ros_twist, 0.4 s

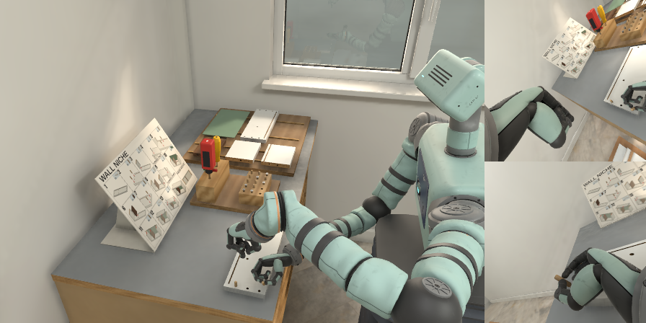R 479 192 58, 9 97 -25, 99 -10 -2, 0, tips 14 30 90, 16 46 91, 5 37 57. L 503 298 264, 0 0 -100, -94 34 -1, 0, tips 18 -37 68, 14 -41 105, 5 -36 62. Base. Camera 329 927 912, 22 -82 -52, -97 -25 -2

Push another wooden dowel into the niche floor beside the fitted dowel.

right_twist: {linear: {x: -0.003, y: -0.002, z: -0.036}, angular: {x: 0.07, y: 0.04, z: -0.06}}
right_gripper: {position: 0.000}
right_thumb: {thumb_x: 0.000, thumb_y: 0.000, thumb_z: 0.000}
right_index: {index_x: 0.000, index_y: 0.000, index_z: 0.000}
right_middle: {middle_x: 0.000, middle_y: 0.000, middle_z: 0.000}
left_twist: {linear: {x: 0.000, y: 0.000, z: 0.000}, angular: {x: 0.00, y: 0.00, z: 0.00}}
left_gripper: {position: 0.000}
left_thumb: {thumb_x: 0.000, thumb_y: 0.000, thumb_z: 0.000}
left_index: {index_x: 0.000, index_y: 0.000, index_z: 0.000}
left_middle: {middle_x: 0.000, middle_y: 0.000, middle_z: 0.000}
cmd_vel: {linear: {x: 0.000, y: 0.000}, angular: {z: 0.000}}
